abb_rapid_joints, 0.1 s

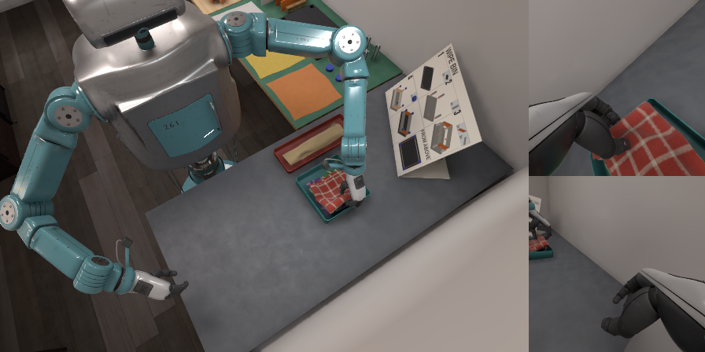R joints 32 57 -34 102 81 -49 6, 488 -237 923, -8 42 -90, 92 38 9, 18, tips 15 24 125, 15 70 125, 6 44 74. L joints 93 56 -121 88 71 -33 44, 521 353 844, -19 -5 -98, -98 4 19, 20, tips 15 -29 125, 21 -64 125, 4 -64 125. Torso joints 334. Base. Camera 719 -42 1781, -40 19 -90, 52 86 -5
T_ROB_R: MoveAbsJ [32.0,56.5,-33.8,102.4,80.8,-48.6,6.2], vmax, fine, tool0;
T_ROB_R: g_MoveTo 18.3;
T_ROB_R: Set_thumb [15.3,23.7,124.5];
T_ROB_R: Set_index [15.4,70.3,125.4];
T_ROB_R: Set_middle [6.3,43.6,74.5];
T_ROB_L: MoveAbsJ [93.2,56.5,-121.3,87.5,71.0,-33.4,44.5], vmax, fine, tool0;
T_ROB_L: g_MoveTo 19.7;
T_ROB_L: Set_thumb [15.0,-29.2,124.6];
T_ROB_L: Set_index [20.9,-63.8,125.3];
T_ROB_L: Set_middle [4.4,-63.9,125.4];
Set_torso [333.9];
Set_base [0.0,0.0,0.0];

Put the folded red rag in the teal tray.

T_ROB_R: g_MoveTo 19.0;
T_ROB_R: Set_thumb [15.5,22.8,124.6];
T_ROB_R: Set_index [15.3,70.4,125.3];
T_ROB_R: Set_middle [6.3,44.2,73.9];
T_ROB_L: MoveAbsJ [92.4,57.5,-120.8,89.2,64.4,-31.8,49.5], vmax, fine, tool0;
T_ROB_L: g_MoveTo 25.2;
T_ROB_L: Set_thumb [15.0,-27.6,124.7];
T_ROB_L: Set_index [20.9,-66.7,125.4];
T_ROB_L: Set_middle [4.4,-66.7,125.5];
Set_base [-0.1,0.0,0.0];
